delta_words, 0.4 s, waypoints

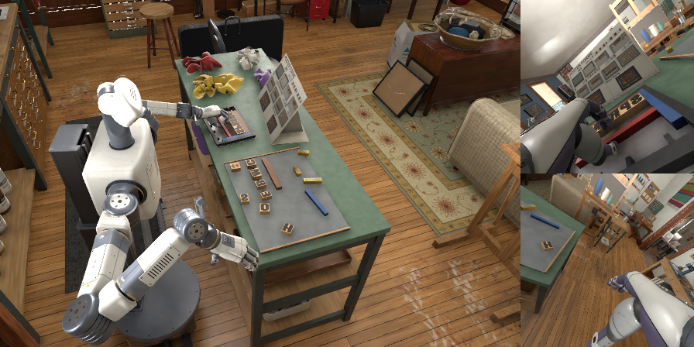R -48 979 632, 0 100 0, 100 0 7, 96, tips 15 -12 123, 21 106 124, 4 106 125, -13 107 122, -28 104 102. L -154 1217 1598, 46 87 20, -79 50 -35, 27, tips 15 -26 124, 24 -68 125, 6 -68 125, -10 -40 66, -21 -40 59. Base. Camera 1249, 2 70 71, 100 -3 0

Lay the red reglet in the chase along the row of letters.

R away 1 L right 26 away 10 tipaway 0 close 1t500500500i500500500m500501500r500500498l500501500 B500500500
